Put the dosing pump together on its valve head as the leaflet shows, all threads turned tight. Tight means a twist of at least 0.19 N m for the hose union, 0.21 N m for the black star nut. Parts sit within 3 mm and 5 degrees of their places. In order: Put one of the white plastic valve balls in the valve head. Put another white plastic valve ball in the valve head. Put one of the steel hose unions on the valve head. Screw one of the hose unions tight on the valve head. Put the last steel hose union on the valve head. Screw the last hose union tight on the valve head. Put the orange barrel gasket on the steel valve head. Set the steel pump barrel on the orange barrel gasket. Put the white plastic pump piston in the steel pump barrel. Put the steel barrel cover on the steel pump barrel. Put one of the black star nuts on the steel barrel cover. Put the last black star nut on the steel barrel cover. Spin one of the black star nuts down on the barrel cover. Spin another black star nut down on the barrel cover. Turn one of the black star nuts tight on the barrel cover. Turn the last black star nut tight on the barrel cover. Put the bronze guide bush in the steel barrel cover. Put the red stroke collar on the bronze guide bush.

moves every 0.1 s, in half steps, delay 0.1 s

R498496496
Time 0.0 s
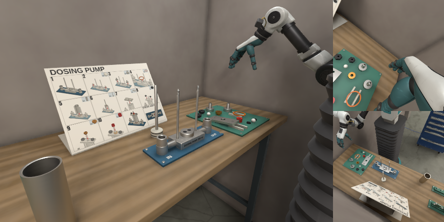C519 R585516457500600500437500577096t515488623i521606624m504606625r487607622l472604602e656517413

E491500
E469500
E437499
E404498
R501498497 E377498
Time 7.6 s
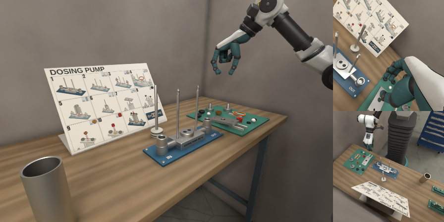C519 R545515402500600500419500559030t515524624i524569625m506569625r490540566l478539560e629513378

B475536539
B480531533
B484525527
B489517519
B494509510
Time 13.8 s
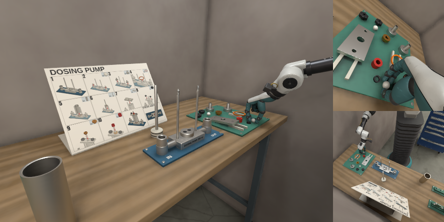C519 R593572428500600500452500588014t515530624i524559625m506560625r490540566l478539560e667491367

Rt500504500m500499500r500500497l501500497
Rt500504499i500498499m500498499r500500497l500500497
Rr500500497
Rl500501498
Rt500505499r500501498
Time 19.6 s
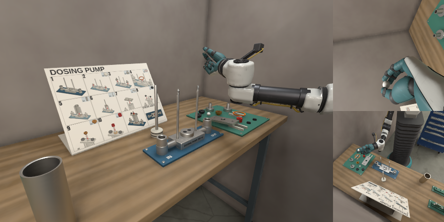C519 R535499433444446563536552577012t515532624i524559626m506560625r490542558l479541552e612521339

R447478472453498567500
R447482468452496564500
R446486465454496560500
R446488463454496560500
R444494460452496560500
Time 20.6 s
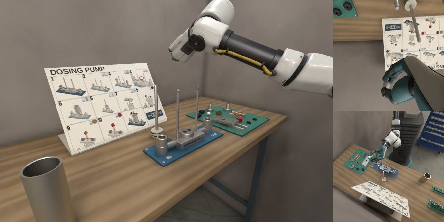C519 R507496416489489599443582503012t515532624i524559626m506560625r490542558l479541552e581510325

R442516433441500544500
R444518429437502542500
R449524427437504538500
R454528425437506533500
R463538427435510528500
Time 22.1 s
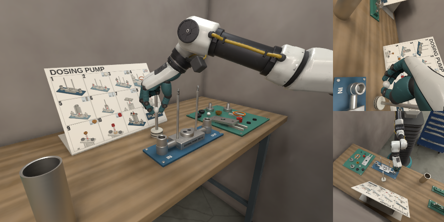C519 R486541370497597526400498494012t515532624i524559626m506560625r490542558l479541552e577508318

R512536492487516499500
R507516494494508499500
hold
hold
hold
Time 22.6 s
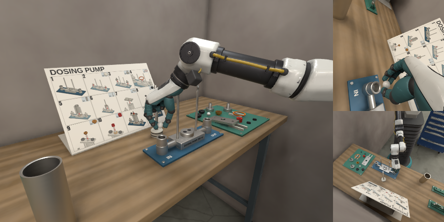C519 R489551368501599515400500507012t515532624i524559626m506560625r490542558l479541552e579510318

hold
R501496498
hold
R503496499
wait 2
R501496498
hold
R501500498
R504516495
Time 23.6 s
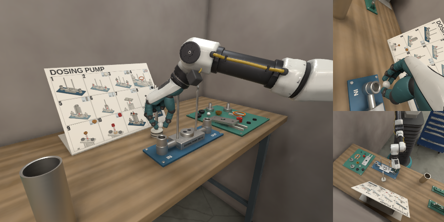C519 R489551368501599515400500507012t515532624i524559626m506560625r490542558l479541552e579510318

R508530492
R505534493
R502524496
R501510498
hold
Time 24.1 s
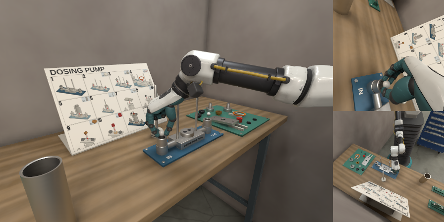C519 R490557368501599515400500507012t515532624i524559626m506560625r490542558l479541552e580511318

hold
Rt500505499i499497499
Rt500502499i499499499m500498499
Rt500499500i500501500m500501500
R500492496t500498500i500503500m500503500
R500476496t500496500i500505500m500505500
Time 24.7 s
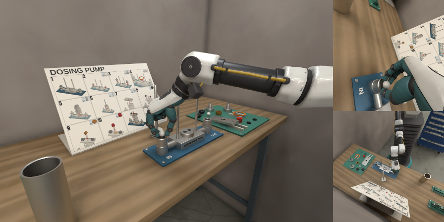C519 R490558368501599515400500507015t515531624i524560625m506561625r490542558l479541552e580511318

R501452498t500492500i500510500m500509500r500500502l500499502
R502422501501502498500t500495500i500508500m500507500l501498503
R505398502499506497500r500497504l500499505
R511382505497514497500i500501500r500498504
R522380510496522494500r500500502l500500503
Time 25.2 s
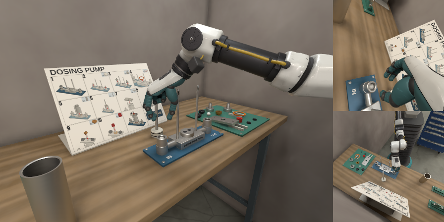C519 R491541368502599515401501510030t515524624i524570625m506569625r490541561l479539556e578510318

R536386518496532494500r500500502
R552398525496542494500r500500502l500500502
R571418532495550496500
R585440540493554495500r500500502
R597468547495560498500
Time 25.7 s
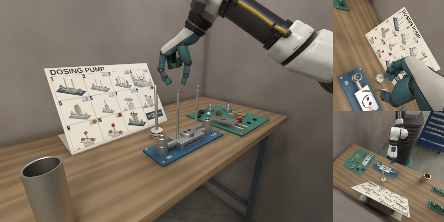C519 R503517374509599509409505542030t515524624i524569625m506570625r490540565l478539559e575506319

R604488557496564500500
R604512561497562503500
R601528564498560504500
R591542567500556504500
R586552569503554503500
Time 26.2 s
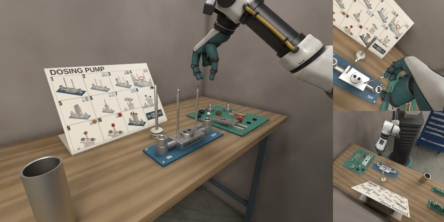C519 R528518389509600499442506582030t515524624i524569625m506570625r490540566l478539560e586513327

R576562571503550503500
R567568571505548504500
R557574573505544504500
R549578572505540504500
R536578566504534502500
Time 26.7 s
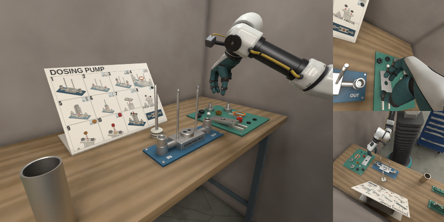C519 R545535408505600499481502598030t515524624i524569625m506570625r490540566l478539560e603519337

R526576560504530502500
R514560541504520502500
R509542524502512501500
R503520508
hold
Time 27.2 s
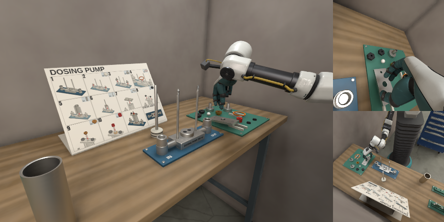C519 R550552419504600499500501600030t515524624i524569625m506570625r490540566l478539560e608519341

hold
hold
B503500500
B510499501
B521498501
B530497502
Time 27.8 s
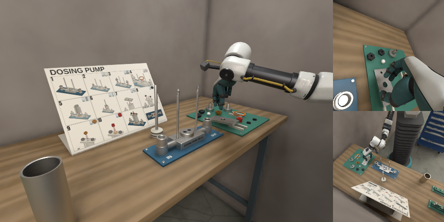C519 R549551420503600500500500600030t515524624i524569625m506570625r490540566l478539560e606519342

B536497502
B538497503
B535497502
B528497502
B519498501
